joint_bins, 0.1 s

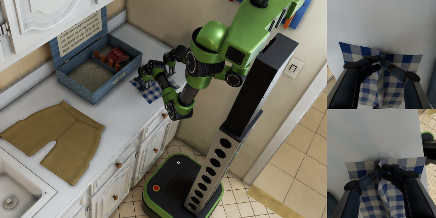R joints -6 -11 99 162 52 25, 447 -217 33, -2 -4 -100, -97 24 1, 0, tips 0 -7 143, 12 9 145, -12 9 145. L joints -34 4 83 -19 -52 -150, 482 -19 31, -1 0 -100, 98 -19 -1, 0, tips 0 9 143, 12 -9 144, -12 -8 144. Torso joints 817. Base. Camera -259 1169 1539, 28 -58 -77, -79 -59 15

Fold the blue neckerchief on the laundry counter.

127 127 133 127 131 128 0 128 128 128 128 128 128 128 127 128 128 127 134 128 125 126 1 128 128 128 128 128 128 128 128 128 128 128 128 128
